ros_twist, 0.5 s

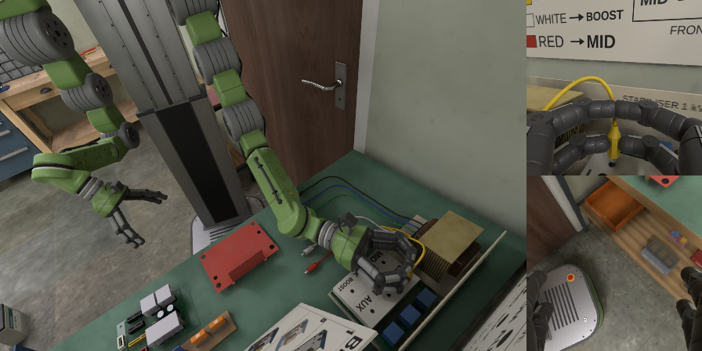R 363 -106 53, 18 53 -83, 92 -38 -4, 126, tips 18 -74 147, 18 74 147, -18 74 147, -18 -74 147. L 728 437 79, 78 63 5, 63 -78 1, 0, tips 18 5 129, 18 -4 129, -18 -10 130, -18 11 130. Base. Camera 889 209 560, -74 4 -67, 23 95 -19

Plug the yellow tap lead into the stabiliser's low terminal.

right_twist: {linear: {x: 0.002, y: 0.001, z: -0.001}, angular: {x: 0.00, y: 0.00, z: 0.00}}
right_gripper: {position: 0.126}
right_thumb: {thumb_x: 0.000, thumb_y: 0.000, thumb_z: 0.000}
right_index: {index_x: 0.000, index_y: 0.000, index_z: 0.000}
right_middle: {middle_x: 0.000, middle_y: 0.000, middle_z: 0.000}
right_ring: {ring_x: 0.000, ring_y: 0.000, ring_z: 0.000}
left_twist: {linear: {x: 0.003, y: -0.001, z: 0.025}, angular: {x: 0.00, y: 0.00, z: 0.00}}
left_gripper: {position: 0.000}
left_thumb: {thumb_x: 0.000, thumb_y: 0.000, thumb_z: 0.000}
left_index: {index_x: 0.000, index_y: 0.000, index_z: 0.000}
left_middle: {middle_x: 0.000, middle_y: 0.000, middle_z: 0.000}
left_ring: {ring_x: 0.000, ring_y: 0.000, ring_z: 0.000}
cmd_vel: {linear: {x: 0.000, y: 0.000}, angular: {z: 0.000}}
